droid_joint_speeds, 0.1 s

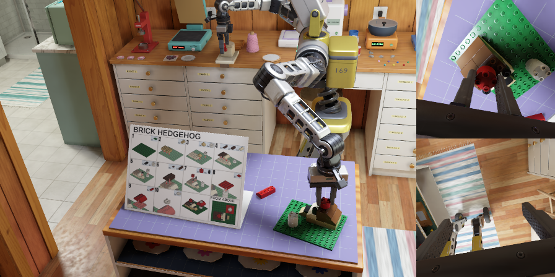R joints 108 50 -97 87 -79 97 -144, 488 -286 229, 0 0 -100, 0 -100 0, 110. L joints 127 56 86 91 69 63 -41, -28 652 95, 0 0 -100, 98 21 0, 31. Torso joints 443. Base. Camera 14 1709 1019, 24 -80 -55, -97 -24 -8

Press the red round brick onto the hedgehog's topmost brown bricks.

[0.00, -0.01, 0.00, 0.00, 0.00, 0.00, 0.01, 0.00, -0.01, 0.04, 0.06, -0.03, 0.00, -0.05, 0.01, 0.81, -0.001, 0.000, 0.000, 0.00]
